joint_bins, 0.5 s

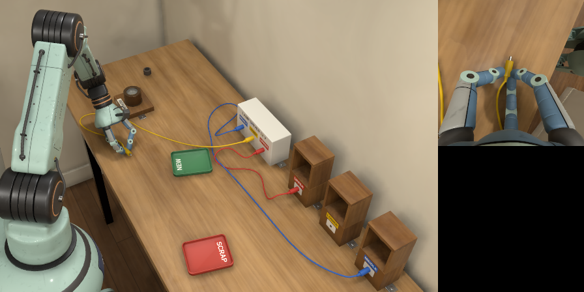R joints -57 43 102 150 -60 83, 275 298 11, 7 -51 -85, -99 3 -10, 5, tips 0 -20 145, 7 2 146, -3 3 142. Torso joints 290. Base. Camera -18 -844 1155, 35 62 -71, 87 -49 -1

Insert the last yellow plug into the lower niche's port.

142 98 140 100 131 107 36 128 124 132 132 130 136 124 130 134 128 128 128 128
